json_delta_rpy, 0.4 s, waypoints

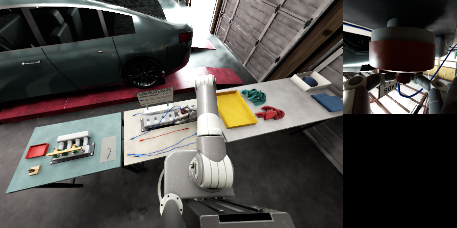R 590 58 831, 47 85 -23, -87 49 0, 6, tips 0 -17 156, 30 126 156, 0 11 160, -30 124 157. Base. Camera 9 154 1685, 54 -2 -84, -3 -100 0

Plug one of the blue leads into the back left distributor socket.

{"arm": {"position": {"x": 0.4, "y": 0.3, "z": -0.8}, "rotation": {"roll": 0.0, "pitch": 0.1, "yaw": 0.0}, "grip": 0.14, "thumb": {"thumb_x": 0.0, "thumb_y": -9.8, "thumb_z": 1.9}, "index": {"index_x": 0.0, "index_y": -0.1, "index_z": 0.1}, "middle": {"middle_x": 0.0, "middle_y": 11.6, "middle_z": 0.2}, "ring": {"ring_x": 0.0, "ring_y": 1.4, "ring_z": -0.7}}}
